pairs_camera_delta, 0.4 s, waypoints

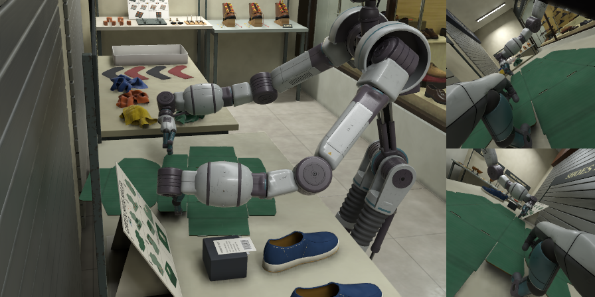R -230 20 2339, -1 100 3, 6 3 -100, 38, tips 24 17 141, 23 97 142, 9 54 93. L -158 191 1926, -4 74 67, 4 67 -74, 38, tips 26 -17 141, 23 -96 141, 8 -54 93. Base. Camera 945, 3 -93 -38

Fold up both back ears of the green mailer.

R: position x=+1 y=+0 z=-6 rotation rx=-0.7 ry=+0.0 rz=-0.3 grip=-16 thumb thumb_x=-1 thumb_y=+7 thumb_z=-3 index index_x=+0 index_y=-1 index_z=+0 middle middle_x=+0 middle_y=+0 middle_z=+0 | L: position x=+1 y=-3 z=+4 rotation rx=+0.6 ry=+0.2 rz=+0.0 grip=-16 thumb thumb_x=-3 thumb_y=-7 thumb_z=-3 index index_x=+0 index_y=+0 index_z=+0 middle middle_x=+0 middle_y=+0 middle_z=+0 | base forward=+0 left=+0 turn_left=+0.0
